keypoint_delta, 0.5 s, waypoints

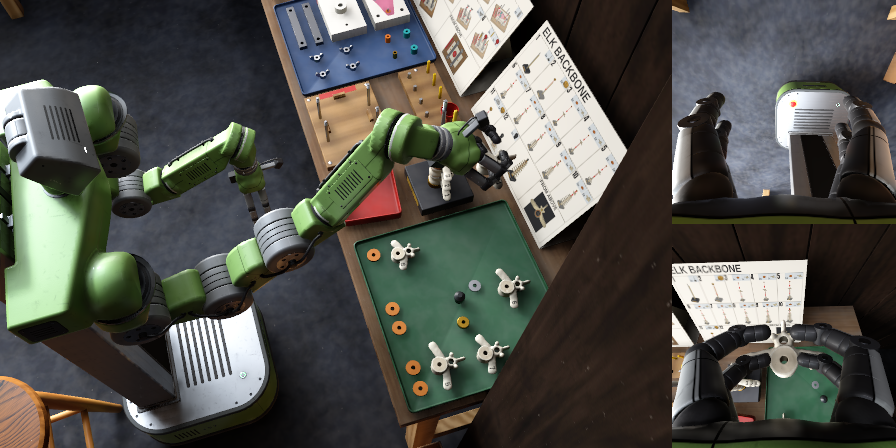R 230 1027 679, 77 60 22, 28 0 -96, 18, tips 18 -20 129, 18 14 128, -18 22 130, -18 -23 130. L -314 1481 877, 0 100 0, 28 0 -96, 126, tips 18 74 147, 18 -74 147, -18 -74 147, -18 74 147. Base. Camera 2196, -6 88 47, 100 7 0

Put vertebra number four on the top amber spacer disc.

R460450600501500496499500504t500500500i500500500m500493497r500507498 L499501500501499500501499500 B500500500
